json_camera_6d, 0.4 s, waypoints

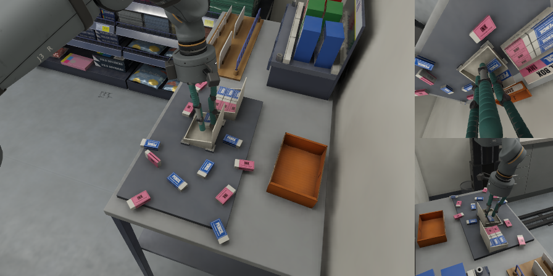R -7 -46 772, 13 78 61, 34 -61 71, 29. Camera 1483, 4 -62 -78
{"arm": {"position": [-0.007, -0.046, 0.772], "rotation": [-0.930, -0.119, 0.347, 0.344, -0.611, 0.713], "gripper": 0.029}}

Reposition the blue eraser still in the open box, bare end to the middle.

{"arm": {"position": [-0.006, -0.039, 0.786], "rotation": [-0.929, -0.118, 0.351, 0.346, -0.616, 0.708], "gripper": 0.044}}
